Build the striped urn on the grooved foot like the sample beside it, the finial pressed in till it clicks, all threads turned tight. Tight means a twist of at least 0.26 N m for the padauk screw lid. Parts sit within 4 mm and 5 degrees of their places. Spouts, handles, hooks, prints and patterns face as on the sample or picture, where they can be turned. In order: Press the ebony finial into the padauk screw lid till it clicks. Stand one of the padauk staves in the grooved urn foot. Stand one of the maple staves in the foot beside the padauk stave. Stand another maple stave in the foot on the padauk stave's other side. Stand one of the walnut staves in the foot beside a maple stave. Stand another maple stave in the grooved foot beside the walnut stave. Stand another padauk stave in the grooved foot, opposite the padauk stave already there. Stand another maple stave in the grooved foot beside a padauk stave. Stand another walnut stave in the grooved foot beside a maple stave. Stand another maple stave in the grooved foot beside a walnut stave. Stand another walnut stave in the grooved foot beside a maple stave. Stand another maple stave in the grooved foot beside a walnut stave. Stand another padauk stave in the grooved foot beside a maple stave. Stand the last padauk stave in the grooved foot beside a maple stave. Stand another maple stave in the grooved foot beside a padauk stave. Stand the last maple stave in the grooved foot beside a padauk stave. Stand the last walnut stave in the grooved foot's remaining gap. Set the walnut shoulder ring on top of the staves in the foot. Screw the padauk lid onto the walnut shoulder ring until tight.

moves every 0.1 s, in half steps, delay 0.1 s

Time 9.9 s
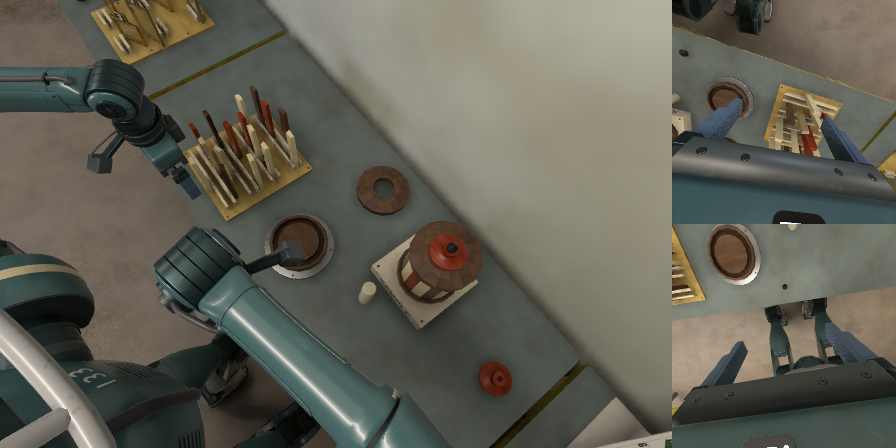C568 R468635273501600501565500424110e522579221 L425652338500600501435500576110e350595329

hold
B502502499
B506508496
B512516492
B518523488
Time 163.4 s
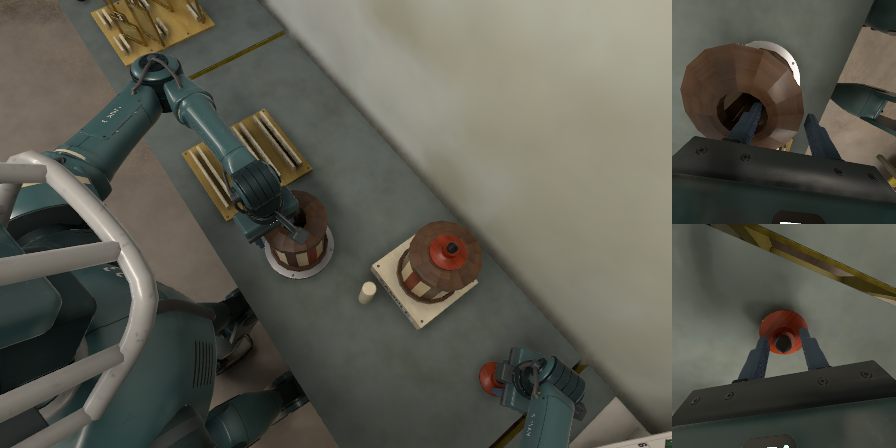C568 R590711247501600500464501407038e542621201 L469679317501600500419501442061e419631373

R500502500500500500466 L495450508
L487446517
L469462542
L453486565
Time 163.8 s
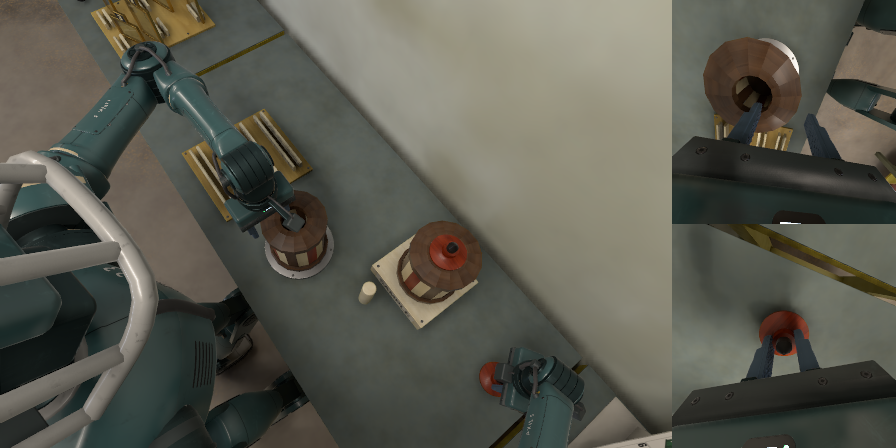C568 R590711247501600500464501407028e542622201 L467669320501600500418501442061e417626374

L442498579
L438502584
L438502584
L438502584
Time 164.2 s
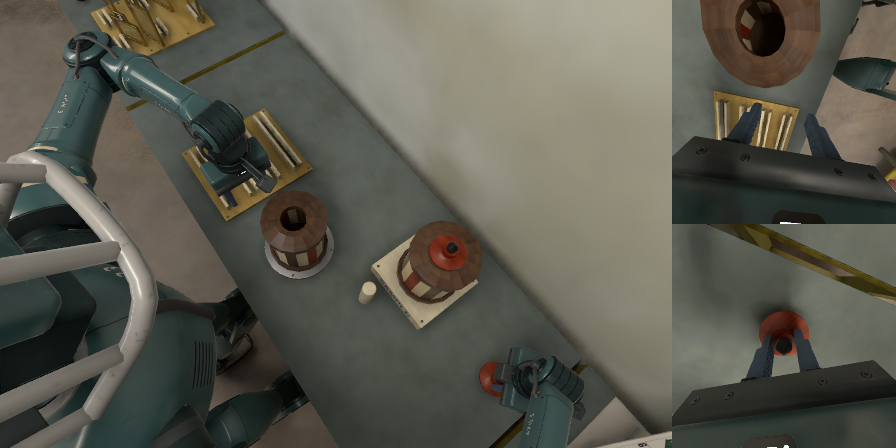C568 R590711247501600500464501407028e542622201 L454668337501600500419501442061e394624377

L439502585
L439502585
L439502585500502500500
L439502585
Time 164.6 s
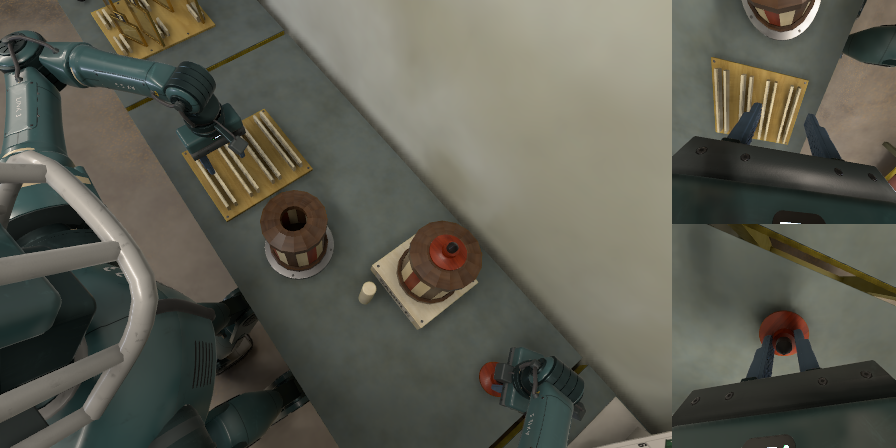C568 R590711247501600500464501407028e542622201 L441668356500600501418501442061e369621372

L439502585
L437502586
L438502584
L441500581
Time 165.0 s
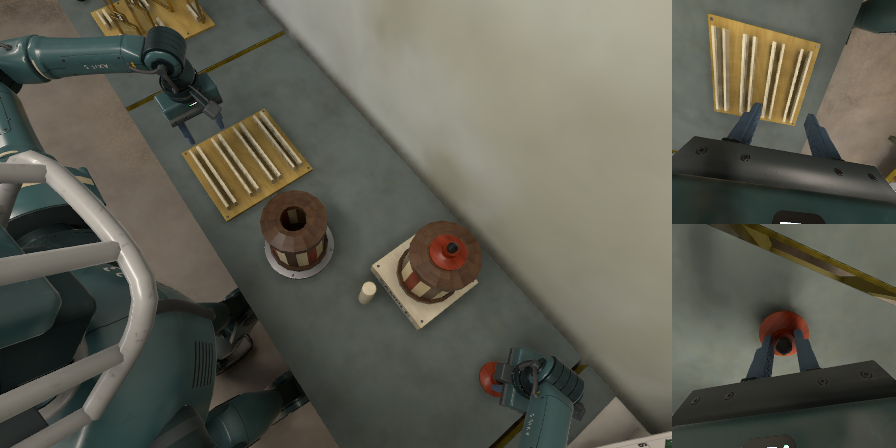C568 R590711247501600500464501407028e542622201 L427669375500600500418500443061e353616364

L455500564e476498484
Re500496504 L471500541e487504489
L485500521503500501500
hold
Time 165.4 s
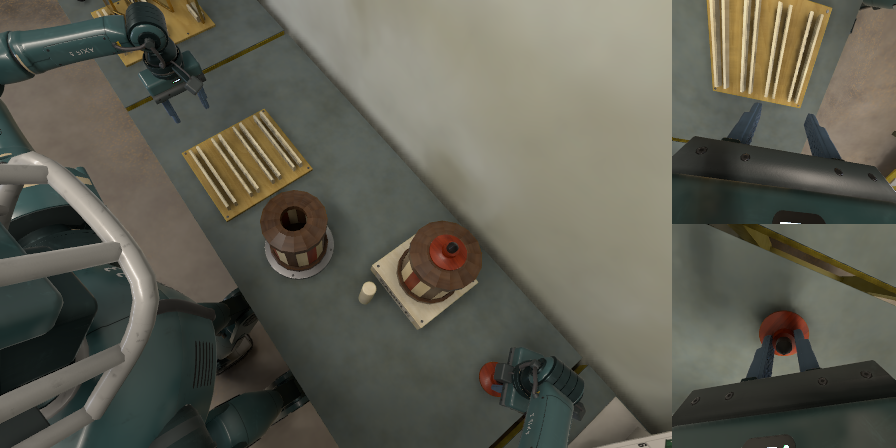C568 R590711247501600500464501407028e542621201 L418669388500600500418500443061e348615360

hold
hold
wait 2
L502500499
hold
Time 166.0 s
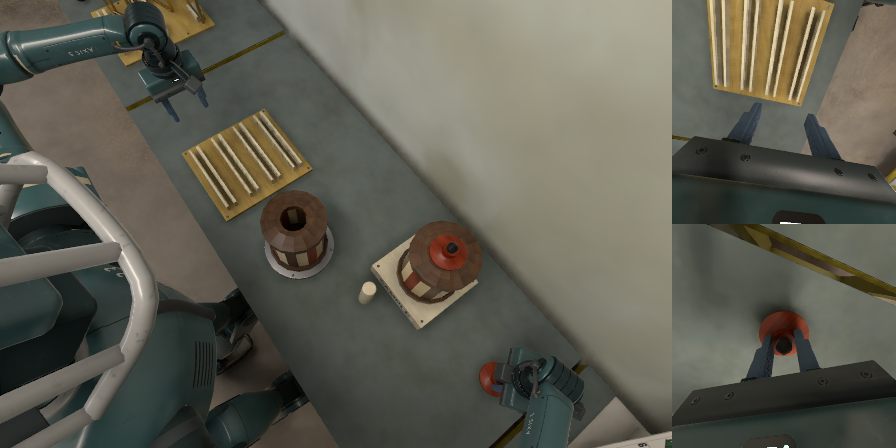C568 R590711247501600500464501407028e542621201 L418669388499600501418500443061e347615359

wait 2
R500480500
R497460502500496500500
R474442511500484500500
R450434521500468500500e495470461
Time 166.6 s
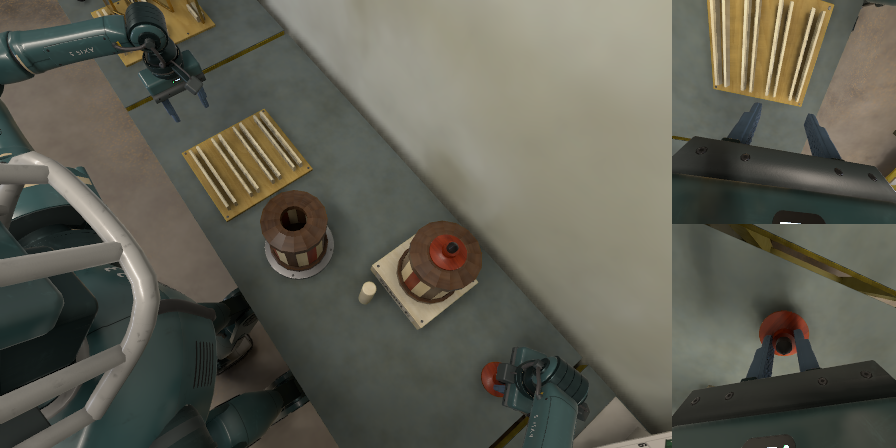C568 R590707247501600500465501406028e542619200 L418669388499600501418500443061e347615360

R433432528500454500500e494472462
R421434531500446500500e494462474
R416432534500442500500e493462481
R413432533499442503500e494470485 L500500500
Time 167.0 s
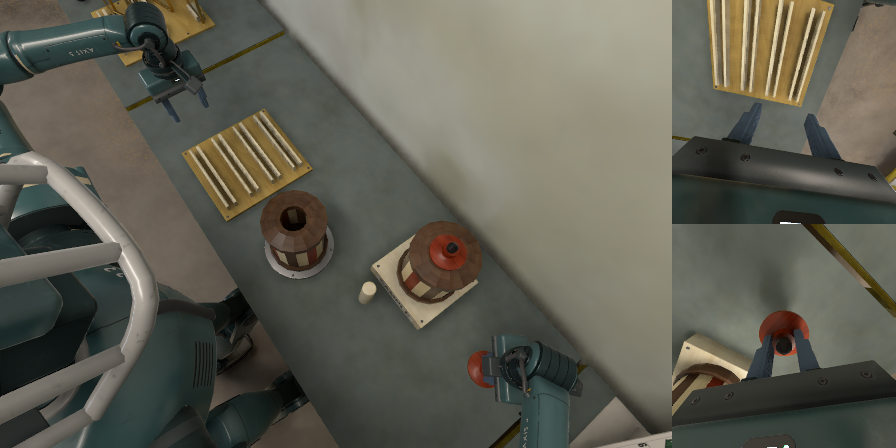C568 R576693253502600500496501400028e540611192 L418669388499600501418500443061e347615360

R413434533499444503500e494470494
R416436534498444501500e495468499
R414438540498444501500e497470511
R411444546501444502500e498468524
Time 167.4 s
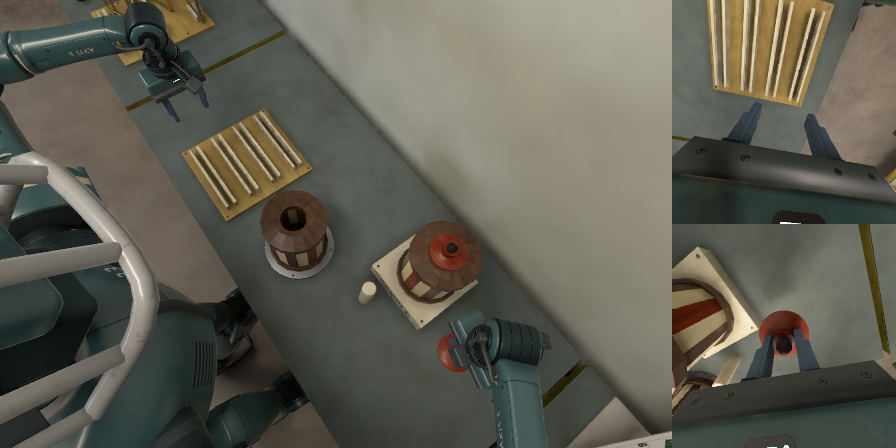C568 R557678260502600500539500408028e539604190 L418669388499600501418500443061e347615360

R412454552501446502500
R414464558498450501500
R412476567498454501500
R415484572500458500500
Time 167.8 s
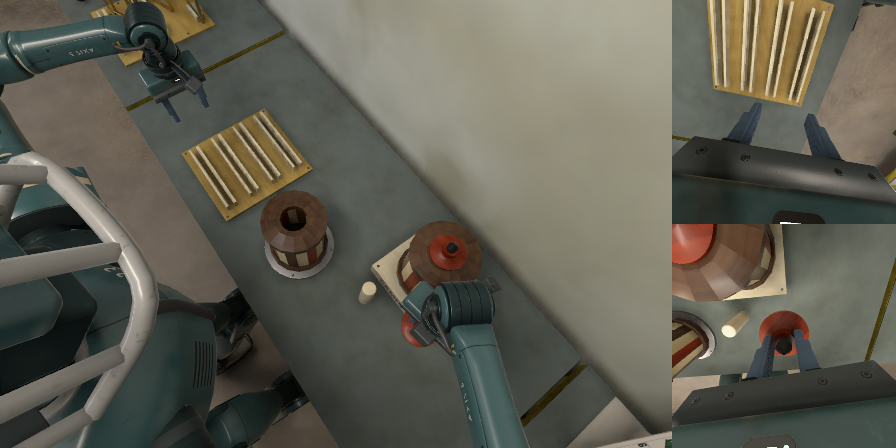C568 R538668272501600500572499431028e539598198 L418669388499600501418500443061e347615360

R417490575501460502500e496486586
R417492575501460502500e489486591
R416492578501460502500e484490594
R418494577500460500500 L500500500
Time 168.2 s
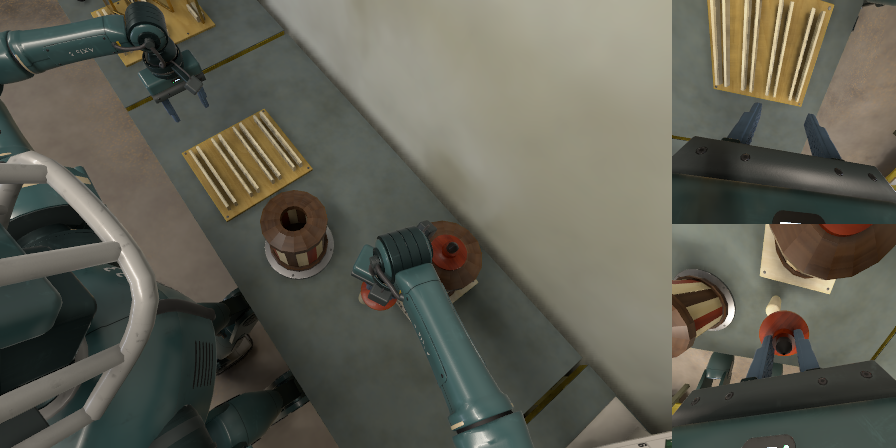C568 R519665288501600500590499457028e538594217 L418669388499600501418500443061e347615360

R419492579502460499500
R416494578503460501500
R416492578501462502500
R417494575500462500500e450502588
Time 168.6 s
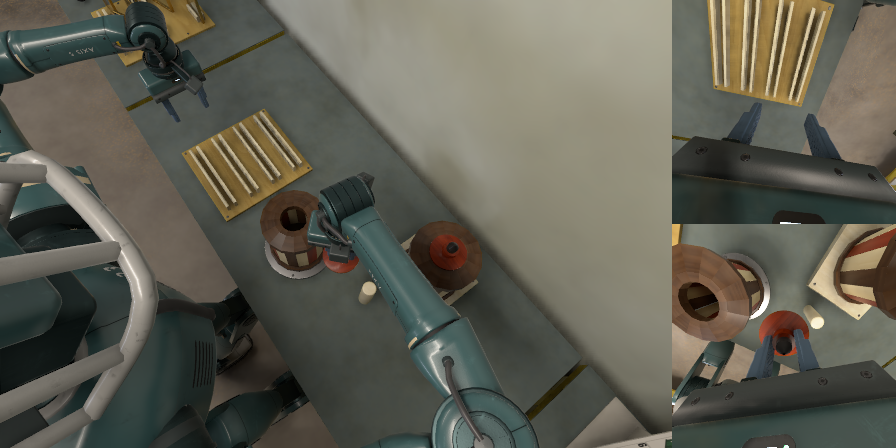C568 R501664305501600500599499486028e532595238 L418669388499600501418500443061e347615360

R423498569500462500500e446502581
R430502563502466499500
R446508546503474501500
R465514530501482502500
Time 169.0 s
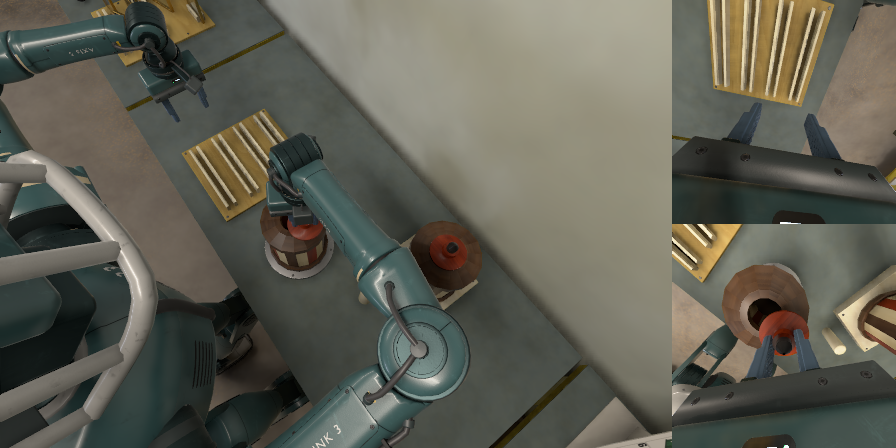C568 R484663321501600500599499514028e520596257 L418669388499600501418500443061e347615360

R483510515500492500500
hold
hold
hold
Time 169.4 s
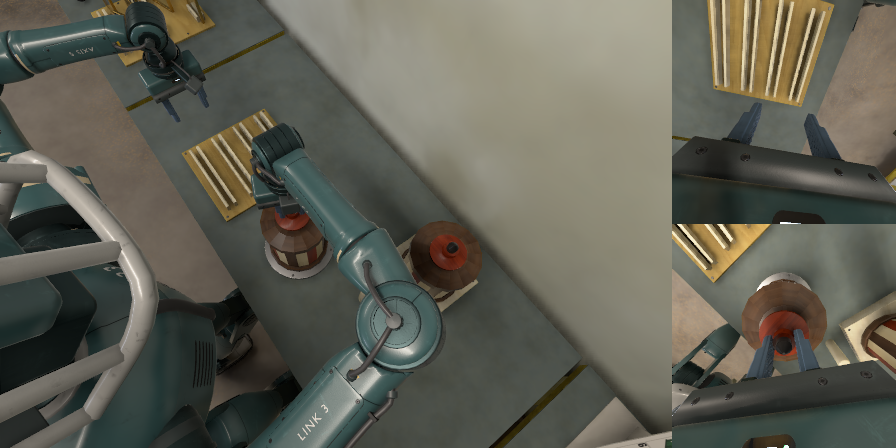C568 R479665325501600500597499522028e517598261 L418669388499600501418500443061e347615360

hold
R501508497
R501516497501500502500
R501518497
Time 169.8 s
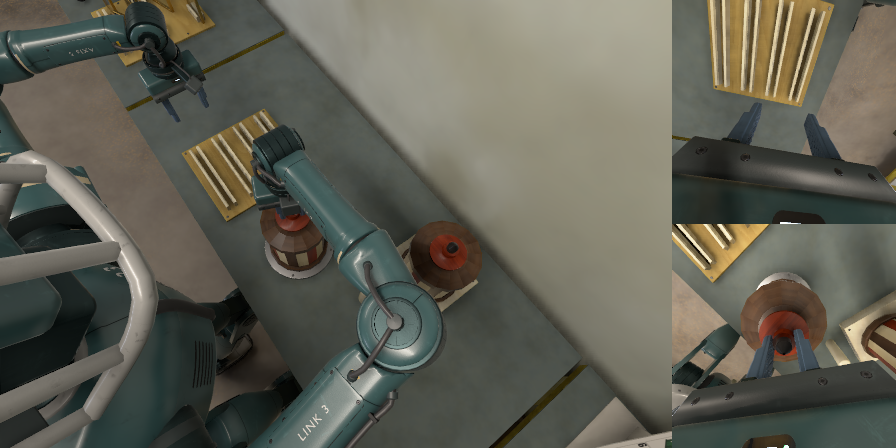C568 R479667324501600500597499522028e517598261 L418669388499600501418500443061e347615360

R500514500
R500510500
R500506500500502500500
R500508500498520501500
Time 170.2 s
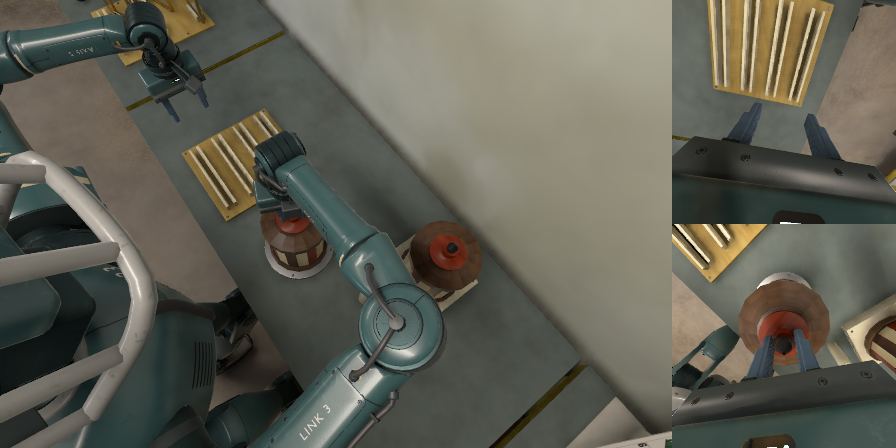C568 R479669324500600501598499522028e517600261 L418669388499600501418500443061e347615360

R500508500498544501500
R500508500498570501500
R500508500498592501500e492486502
R499508498498602501500e491480501
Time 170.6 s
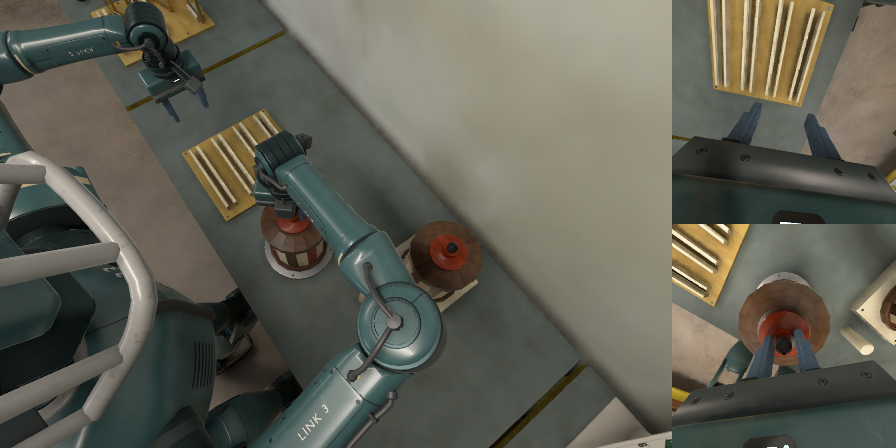C568 R479669325500600501599500483028e517599261 L418669388499600501418500443061e347615360

R499508498498606501500
R500508500498606501500
R500508500499606503500
R500508500499608503500
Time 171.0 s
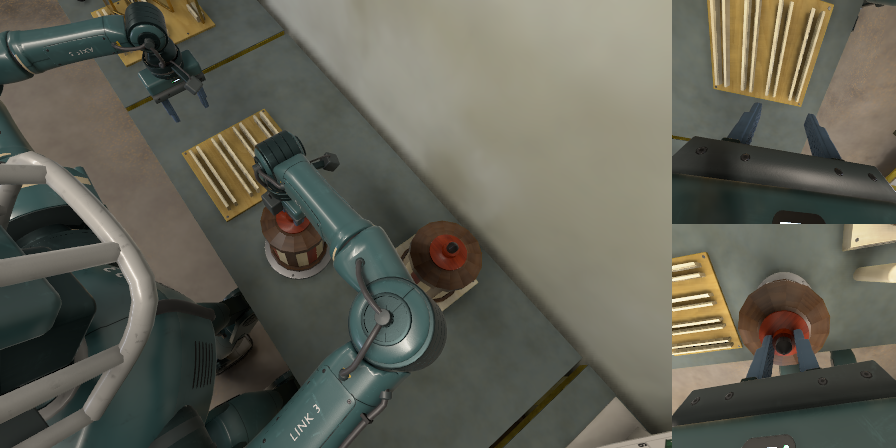C568 R479669325501600501557500418028e515594261 L418669388499600501418500443061e347615360

R500508500500606500500e485476502
R500508500500604500500e483474503
R500508500500604500500e485478502
R500508500500606500500e483480503
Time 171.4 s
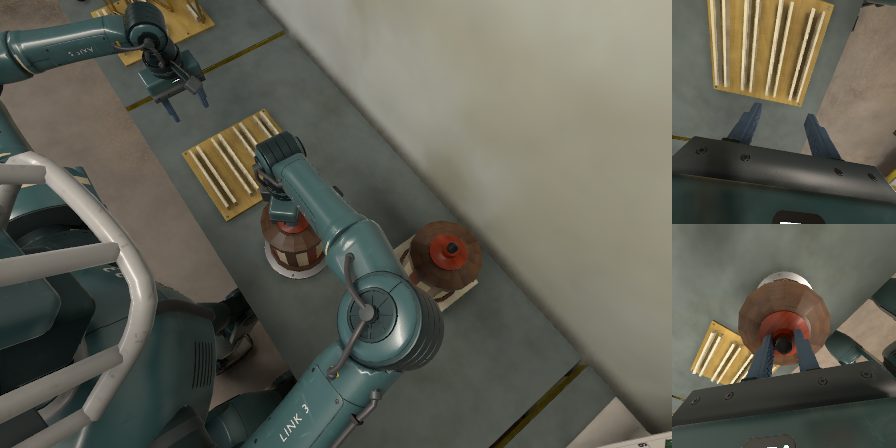C568 R479669325501600501482501402028e512590262 L418669388499600501418500443061e347615360

R500508500500606500500e481480504
R500508500500606500500e479476503
R502508499500604500500e477476504
R502508499500606500500e477478504
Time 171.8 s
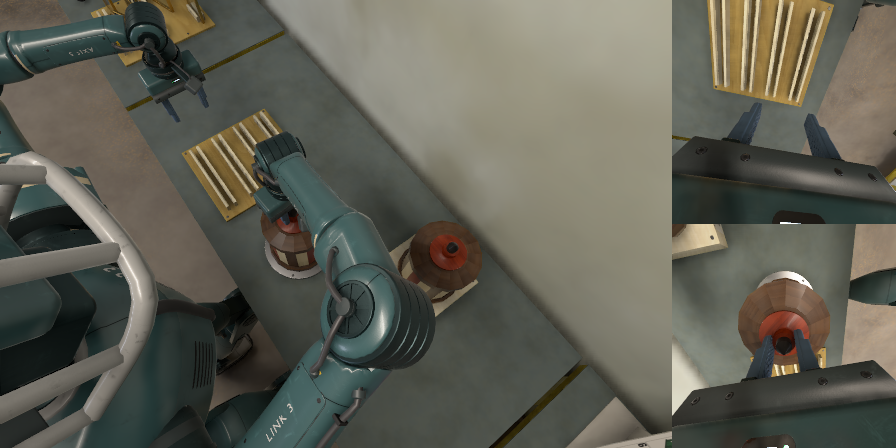C568 R479669325501600501418501443028e508584262 L418669388499600501418500443061e347615360

R500508500498606501500
R500508500498604501500e488492503
R502508499500604500500e498502501
R502508499500606500500e503504501
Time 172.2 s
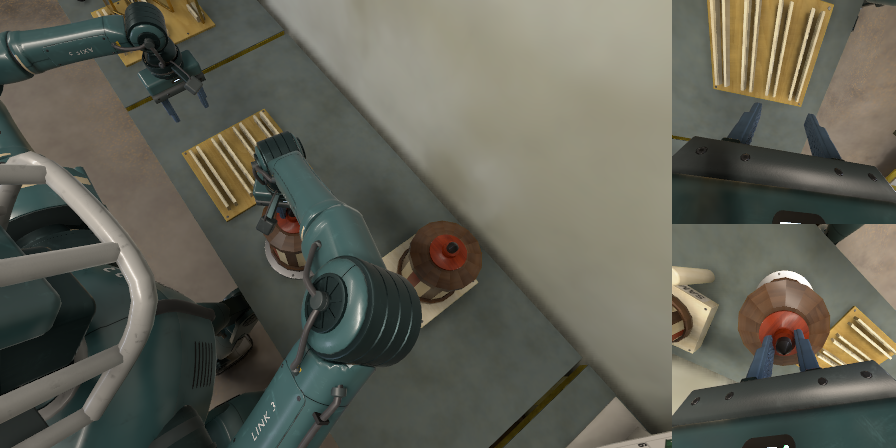C568 R479669325501600501402501518028e504580262 L418669388499600501418500443061e347615360

R500508500498608501500e504506502
R500508500498606501500e504506502
R501508497500604500500e498502501
R501508497500606500500e502504499
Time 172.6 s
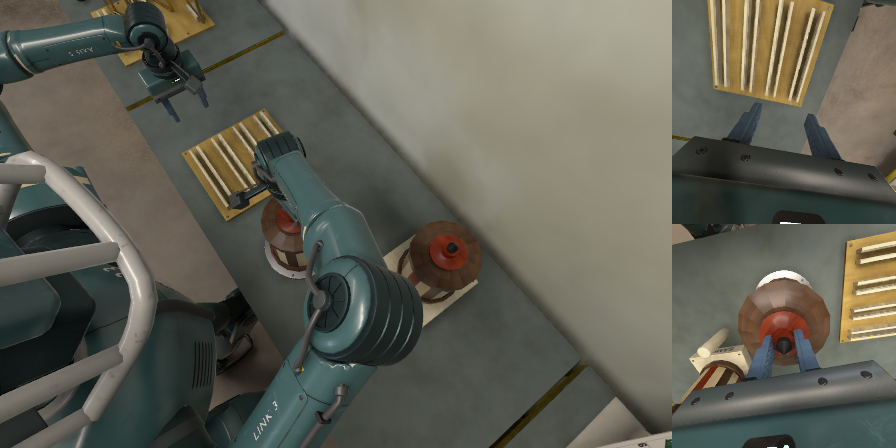C568 R479669325501600501444500583028e505581263 L418669388499600501418500443061e347615360

R499508498500606500500e499502503
R500508500500604500500e499502503
R502508499500600500500
R502506499500582500500
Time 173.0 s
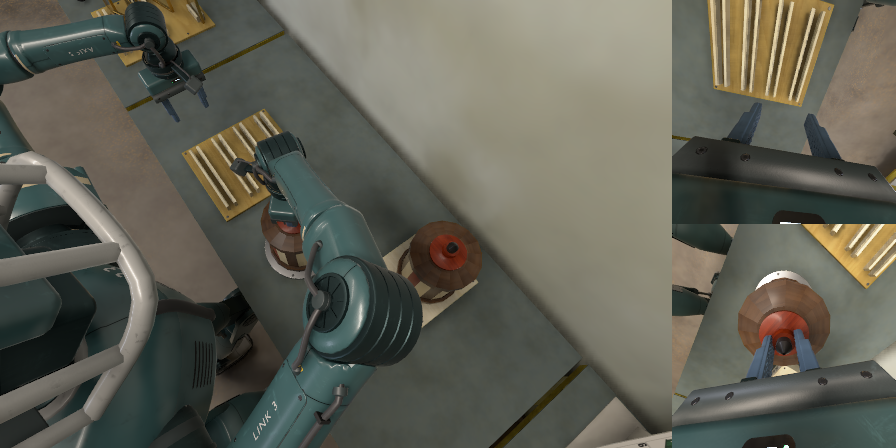C568 R479669325501600500519500598028e504581263 L418669388499600501418500443061e347615360

R500504500500558500500
R500504500500532500500
R502504499500512500500
hold
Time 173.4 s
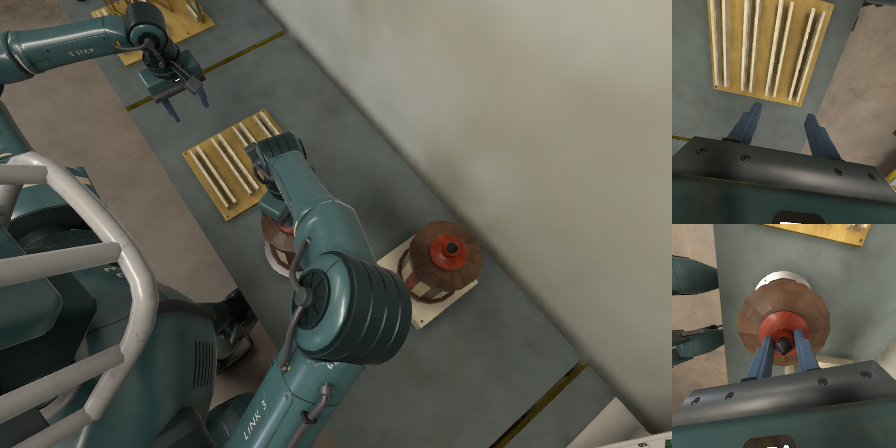C568 R479669325501600500552499585028e502578263 L418669388499600501418500443061e347615360

hold
R500504500500500500518
hold
hold
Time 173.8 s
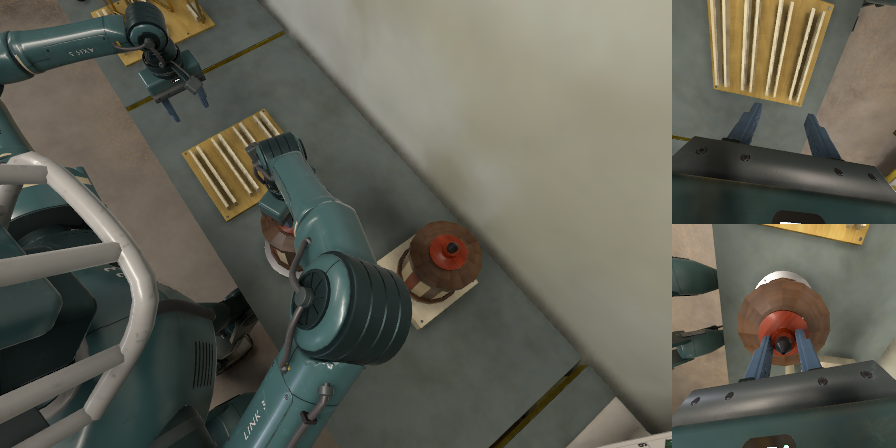C568 R479669324501600500552499585036e502578263 L418669388499600501418500443061e347615360

hold
R499500498500498500500
R500500500500480500500
R500500500500458500500
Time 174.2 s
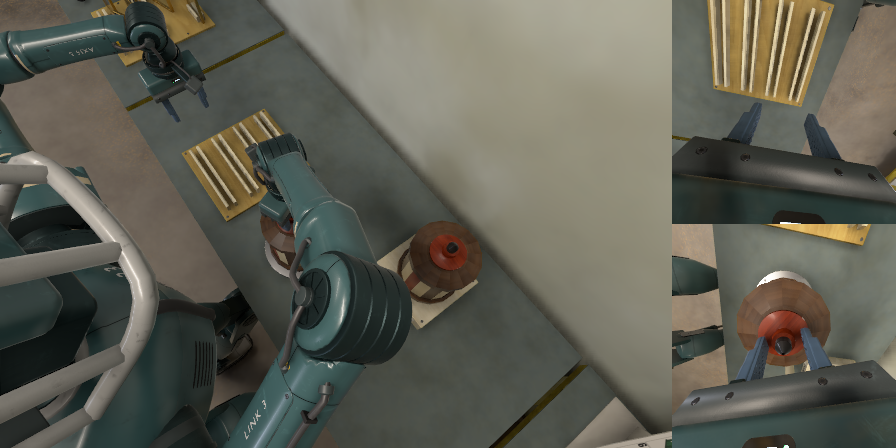C568 R479670324501600500550499586046e502578263 L418669388499600501418500443061e347615360

R500500500500432500500
R500500500500412500500
R500500500501402502500
R500500500501398502500
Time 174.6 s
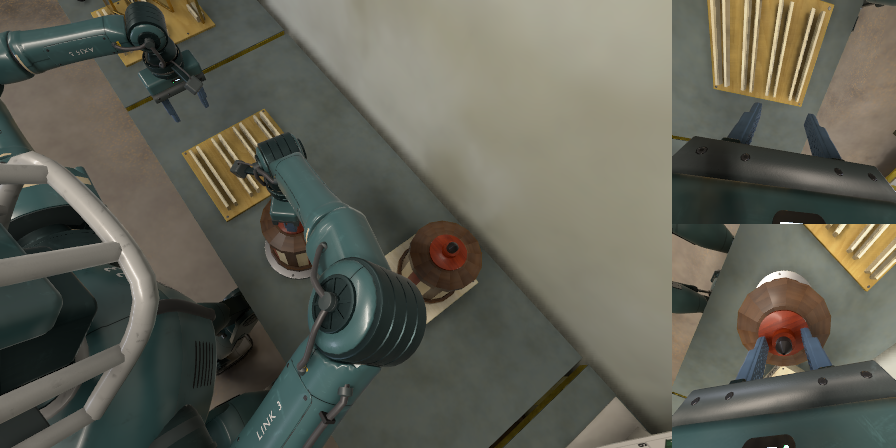C568 R479670324501600500497500600046e505582262 L418669388499600501418500443061e347615360

R500500500500396500500
R498500501500396500500
R500500500500398500500
R500500500502398499500
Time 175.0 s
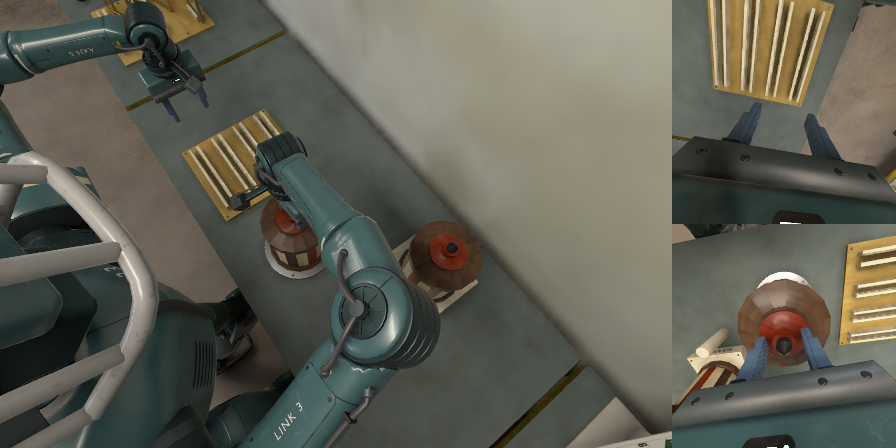C568 R479669324500600500428500569046e511588262 L418669388499600501418500443061e347615360

R500500500503396501500
R500500500500398500500
R500500500500398500500e507514500
R498500501500400500500
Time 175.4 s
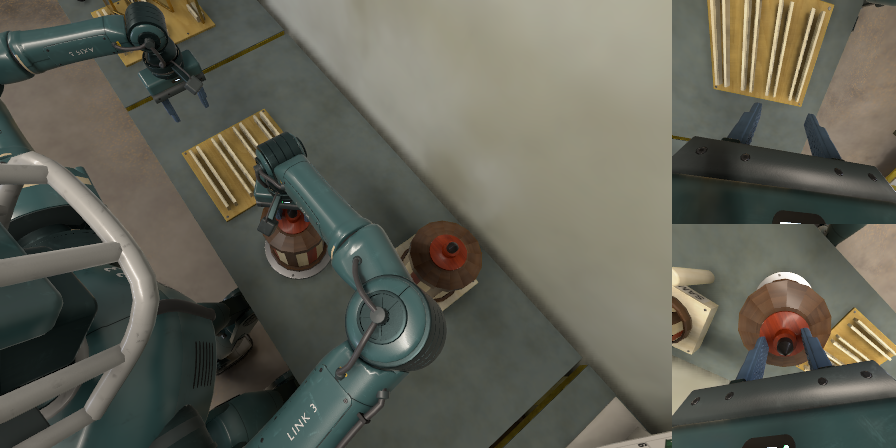C568 R479669324500600500400500499046e514593261 L418669388499600501418500443061e347615360

R500500500500398500500
R500500500500398500500
R500500500500398500500
R498500501501398502500
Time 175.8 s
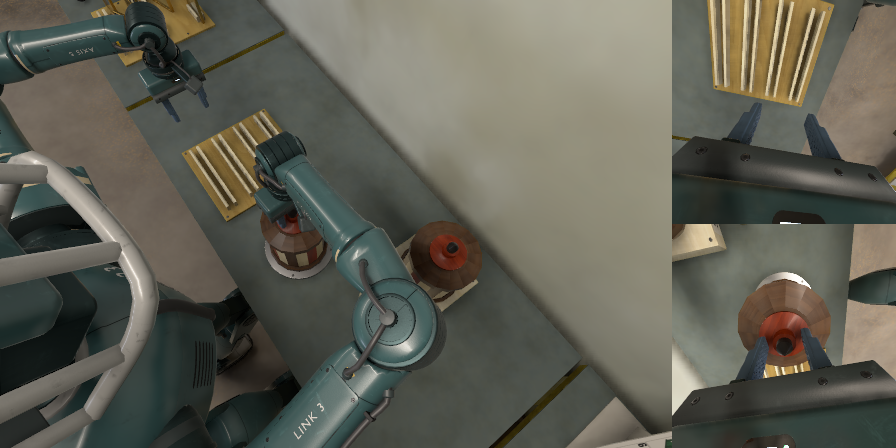C568 R479669324501600500429501430046e516597261 L418669388499600501418500443061e347615360

R500500500500398500500
R500500500502402499500
R500500500500422500500
R500500500500446500460
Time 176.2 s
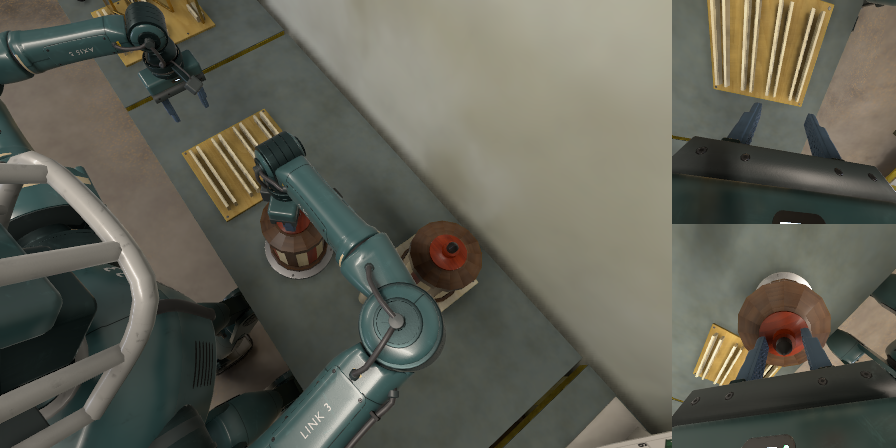C568 R479669324501600501495501400046e517601261 L418669388499600501418500443061e347615360

R500500500500472500460
R500500500500490500460
R500500500500498500464
hold
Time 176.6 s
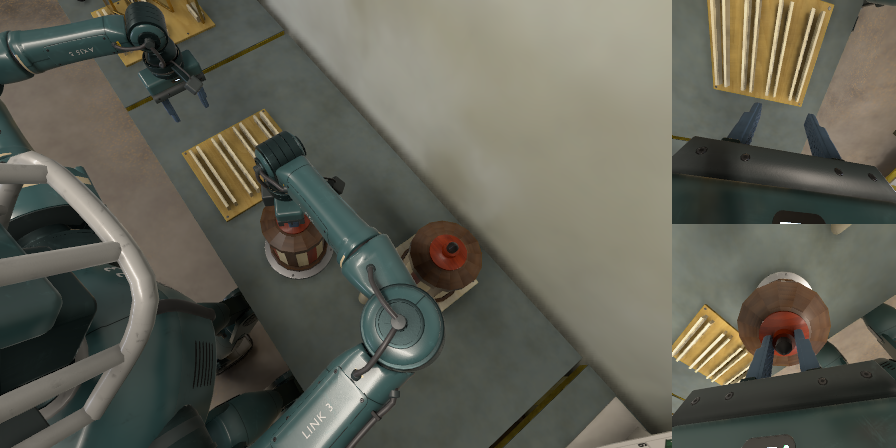C568 R479669324501600501514500401029e518602261 L418669388499600501418500443061e347615360

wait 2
R500504500
R500506500500504500500
R500508500500520500500
R500508500500542500500e497490499
R500508500500568500500
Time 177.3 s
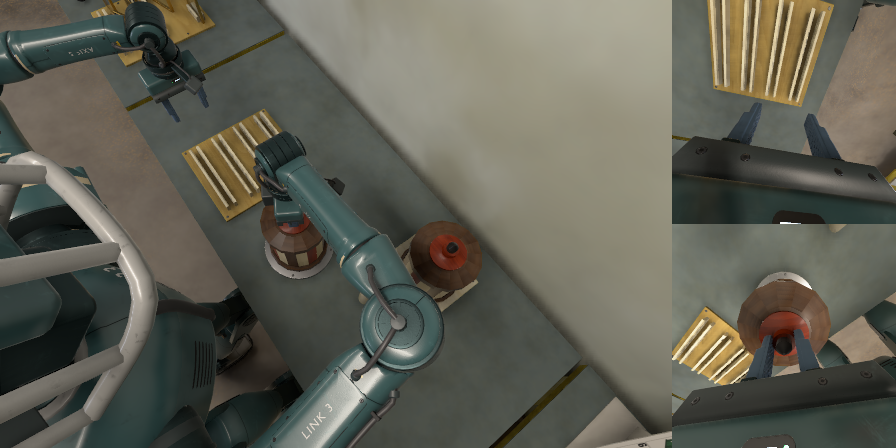C568 R479669324501600501508501400029e518602261 L418669388499600501418500443061e347615360

R500508500500590500500
R500508500500602500500
R500508500500602500500
R500508500500602500500
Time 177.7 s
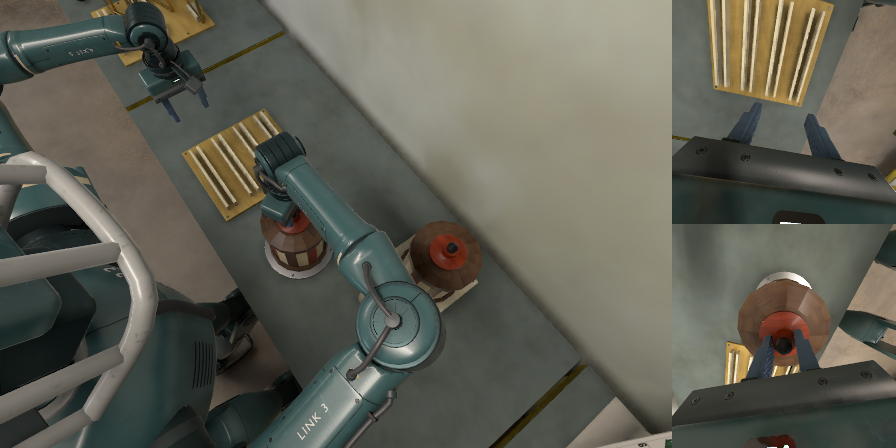C568 R479669324501600501449501414029e517599261 L418669388499600501418500443061e347615360

R500510500500602500500
R500512500500604500500e489482502
R500516500498602501500e488482503
R500518500498604501500
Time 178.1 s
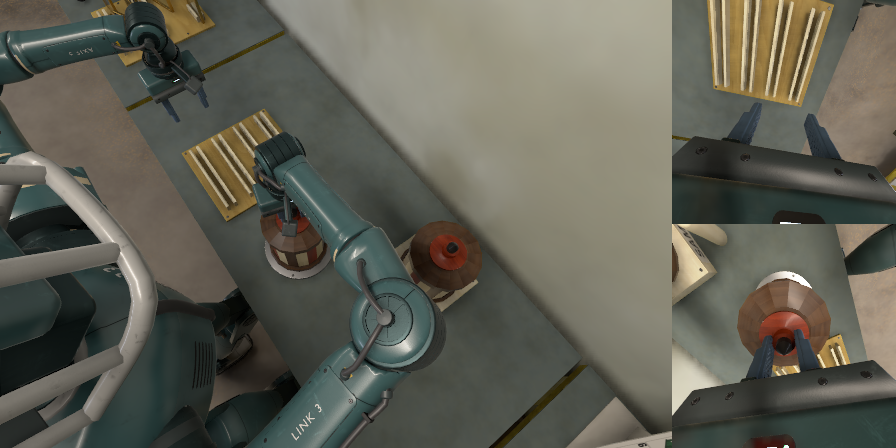C568 R479669324501600501404501473029e515595262 L418669388499600501418500443061e347615360

R502522499500604500500
R502524499500604500500
R502528499498602501500
R502528499498604501500
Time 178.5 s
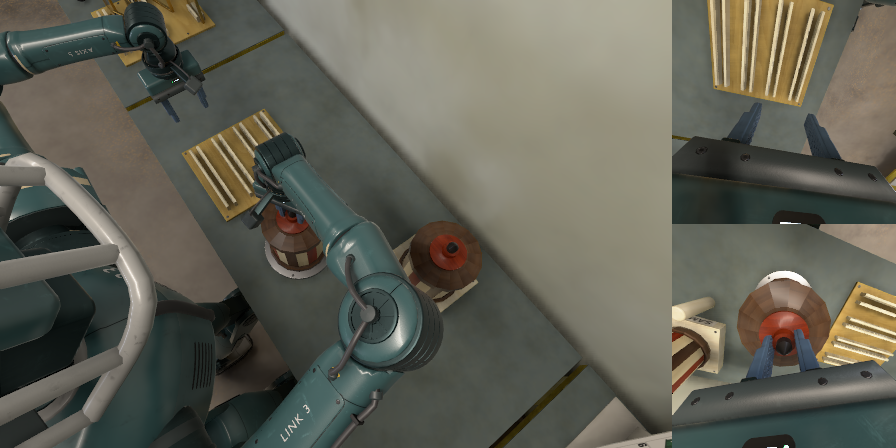C568 R479669325501600501412500548029e512590262 L418669387500600502418500443061e347615360

R502530499498600501500
R502528499498586501500
R502528499498570501500
R502528499498556501500
